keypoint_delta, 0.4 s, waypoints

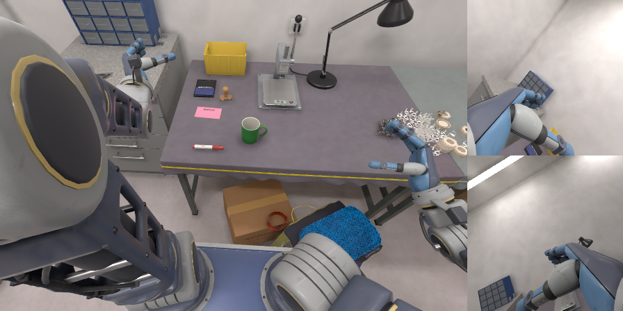R 320 359 296, -84 -4 55, 51 -42 75, 81, tips 13 -10 103, 18 89 104, 3 90 105, -11 90 102. L -187 268 514, 53 -3 85, 85 4 -53, 81, tips 13 10 103, 18 -89 104, 3 -89 105, -11 -90 102. Camera 756, 0 80 60, 100 0 0

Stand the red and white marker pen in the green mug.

R500500500 L500500500493499505509500495i496500500m500537488r500536496
